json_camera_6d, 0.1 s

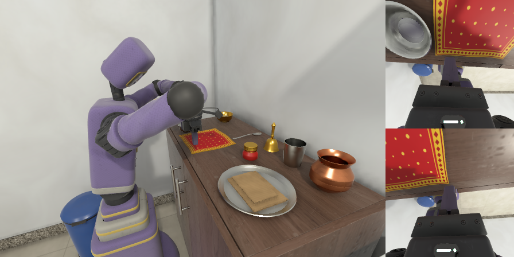R 9 49 667, 8 93 37, 30 33 -90, 0. L -44 -8 817, 10 94 33, 31 29 -91, 0. Camera 350, -7 -93 -37
{"right": {"position": [0.009, 0.049, 0.667], "rotation": [0.951, -0.180, 0.253, 0.300, 0.328, -0.896], "gripper": 0.000}, "left": {"position": [-0.044, -0.008, 0.817], "rotation": [0.946, -0.197, 0.259, 0.308, 0.288, -0.907], "gripper": 0.000}}

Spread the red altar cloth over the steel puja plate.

{"right": {"position": [-0.001, 0.059, 0.690], "rotation": [0.950, -0.178, 0.255, 0.303, 0.338, -0.891], "gripper": 0.000}, "left": {"position": [-0.055, 0.002, 0.842], "rotation": [0.948, -0.171, 0.269, 0.312, 0.327, -0.892], "gripper": 0.000}}
